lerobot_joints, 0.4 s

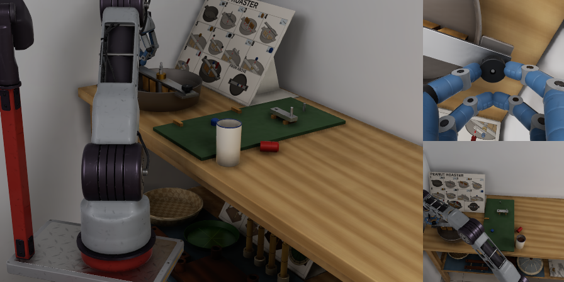R joints -17 40 55 -3 81 -54, 995 189 88, 9 -2 -100, 33 94 1, 23, tips 18 -20 146, 18 19 146, -18 4 141, -18 -6 141. Torso joints 173. Camera -901 -531 656, 89 23 -38, 26 -97 2
{"j1.pos": -16.5, "j2.pos": 40.4, "j3.pos": 54.5, "j4.pos": -2.6, "j5.pos": 80.7, "j6.pos": -53.9, "grip.pos": 18, "thumb_x.pos": 18.0, "thumb_y.pos": -19.6, "thumb_z.pos": 145.6, "index_x.pos": 18.4, "index_y.pos": 19.0, "index_z.pos": 145.8, "middle_x.pos": -18.4, "middle_y.pos": 4.4, "middle_z.pos": 140.9, "ring_x.pos": -18.4, "ring_y.pos": -6.1, "ring_z.pos": 141.2, "t1.pos": 173.3}

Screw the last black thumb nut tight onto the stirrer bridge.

{"j1.pos": -16.5, "j2.pos": 40.7, "j3.pos": 54.0, "j4.pos": -3.9, "j5.pos": 84.3, "j6.pos": -0.4, "grip.pos": 6, "thumb_x.pos": 18.9, "thumb_y.pos": -3.3, "thumb_z.pos": 139.3, "index_x.pos": 18.4, "index_y.pos": -4.9, "index_z.pos": 135.7, "middle_x.pos": -18.4, "middle_y.pos": -4.5, "middle_z.pos": 137.0, "ring_x.pos": -18.4, "ring_y.pos": 2.5, "ring_z.pos": 137.3, "t1.pos": 173.3}
